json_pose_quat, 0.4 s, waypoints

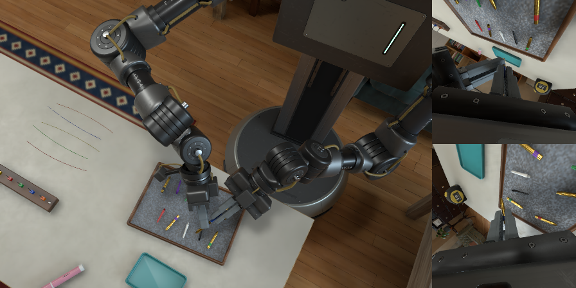R 586 -149 88, 48 39 -79, -73 -32 -60, 6. L 564 -123 101, 68 -47 -57, 34 88 -32, 4. Camera 826 -57 1033, -42 -14 -90, -41 91 5
{"right": {"position": [0.586, -0.149, 0.088], "rotation": [0.307, -0.806, 0.494, -0.108], "gripper": 0.006}, "left": {"position": [0.564, -0.123, 0.101], "rotation": [0.406, 0.088, 0.881, -0.224], "gripper": 0.004}}

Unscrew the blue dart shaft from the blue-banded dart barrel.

{"right": {"position": [0.586, -0.150, 0.088], "rotation": [0.306, -0.806, 0.494, -0.109], "gripper": 0.000}, "left": {"position": [0.563, -0.123, 0.102], "rotation": [0.405, 0.092, 0.881, -0.226], "gripper": 0.019}}
